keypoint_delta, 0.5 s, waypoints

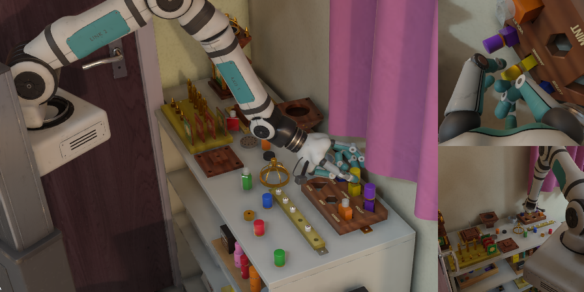R 246 1029 1384, 81 56 -17, 2 26 97, 30, tips 0 -26 147, -21 7 87, -9 -14 111, -15 21 147, -39 -13 146. Base. Camera 1115, -4 55 83, 100 8 0

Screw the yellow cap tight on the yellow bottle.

R507502436522495624462497616t500500499i501499506m498498493r499501499l500500500
